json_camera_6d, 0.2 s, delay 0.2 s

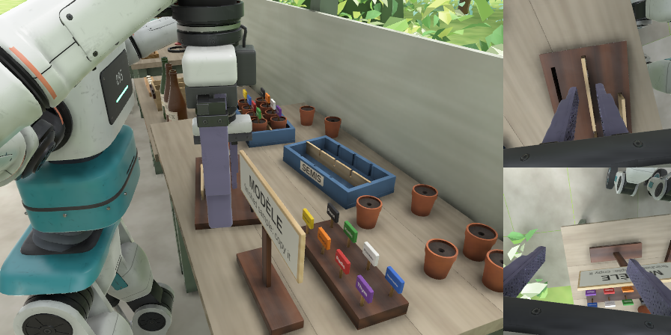R -38 17 463, 2 87 49, -8 -48 87, 128. L -62 38 923, 2 88 48, -99 8 -9, 28. Base. Camera 563, -2 -87 -49
{"right": {"position": [-0.038, 0.017, 0.463], "rotation": [-0.997, 0.054, -0.057, -0.076, -0.483, 0.872], "gripper": 0.128}, "left": {"position": [-0.062, 0.038, 0.923], "rotation": [0.115, 0.478, -0.871, -0.993, 0.076, -0.090], "gripper": 0.028}, "base": [0.000, 0.000, 0.000]}

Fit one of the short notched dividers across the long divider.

{"right": {"position": [-0.039, 0.018, 0.463], "rotation": [-0.997, 0.054, -0.057, -0.076, -0.483, 0.872], "gripper": 0.128}, "left": {"position": [-0.062, 0.072, 0.942], "rotation": [0.115, 0.478, -0.871, -0.993, 0.075, -0.090], "gripper": 0.028}, "base": [0.000, 0.000, 0.000]}
